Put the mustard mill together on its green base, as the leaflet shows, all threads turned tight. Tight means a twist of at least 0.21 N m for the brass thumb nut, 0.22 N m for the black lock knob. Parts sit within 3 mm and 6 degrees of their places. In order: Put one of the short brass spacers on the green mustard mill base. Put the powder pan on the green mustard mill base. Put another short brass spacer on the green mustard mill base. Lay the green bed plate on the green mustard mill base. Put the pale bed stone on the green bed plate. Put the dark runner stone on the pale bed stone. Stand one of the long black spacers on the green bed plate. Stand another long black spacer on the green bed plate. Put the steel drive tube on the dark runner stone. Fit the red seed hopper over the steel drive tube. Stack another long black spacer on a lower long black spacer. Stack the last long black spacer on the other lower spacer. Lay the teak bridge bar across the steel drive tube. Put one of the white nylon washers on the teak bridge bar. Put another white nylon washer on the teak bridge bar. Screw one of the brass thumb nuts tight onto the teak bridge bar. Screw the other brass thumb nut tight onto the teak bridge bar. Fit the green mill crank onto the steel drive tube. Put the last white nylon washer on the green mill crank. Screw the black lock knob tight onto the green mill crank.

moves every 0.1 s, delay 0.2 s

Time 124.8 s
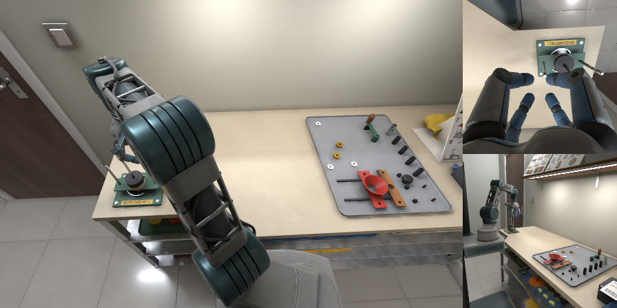C551 R437631357501600501430500571035t500473657i527500656m500527657r473500656e479554302 E497552

R563507510500507498500t500502499i496500499m500496499r504500499
R564508511501508498500t500507497i489500495m500489495r511500495
R564507510501508498500t500502500i497500499m500497499r503500499e517496496
R563507510501508498500t500504498i494500497m500493497r506500497
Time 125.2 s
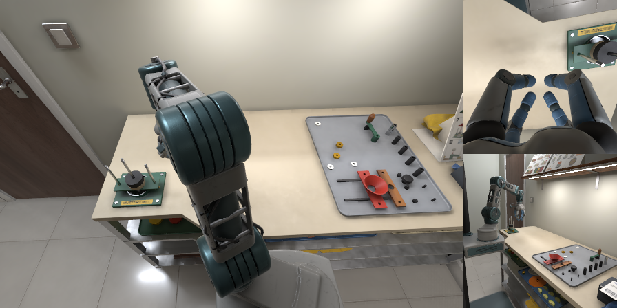C551 R465635362502600502438500578027t500477656i523500657m500523657r477500657e491549298 E497552

R563507510501508498500t500507497i490500495m500490495r510500495
R563508511501509498500t500496502i505500503m500506503r495500503
R563508511501509498500
R563507510501509498500
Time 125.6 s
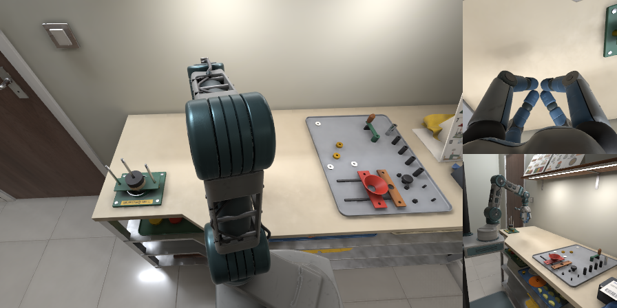C551 R492638366504600503448500585010t500484654i514500652m500513652r487500652e499547298 E497552

R563507510502509498500t500498501
R564507510502509498500
R563507510501509498500
R563508511501509498500
